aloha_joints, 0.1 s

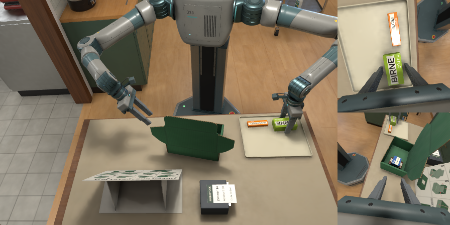R joints 76 45 -72 95 -75 73 -60, 635 -146 174, -2 58 -82, 96 23 14, 51. L joints 84 82 -104 120 -101 74 -34, 431 477 33, 0 0 -100, -96 -28 0, 78. Torso joints 747. Base. Camera 1316 251 1138, -58 -25 -77, -28 96 -10
[1.465, 1.426, -1.809, 2.096, -1.763, 1.284, -0.586, 0.61, 1.320, 0.784, -1.251, 1.656, -1.303, 1.282, -1.052, 0.39, 0.747, 0.000, 0.000, 0.000]

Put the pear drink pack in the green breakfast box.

[1.464, 1.424, -1.809, 2.096, -1.762, 1.284, -0.586, 0.34, 1.320, 0.784, -1.251, 1.656, -1.302, 1.282, -1.053, 0.39, 0.747, 0.000, 0.000, 0.000]
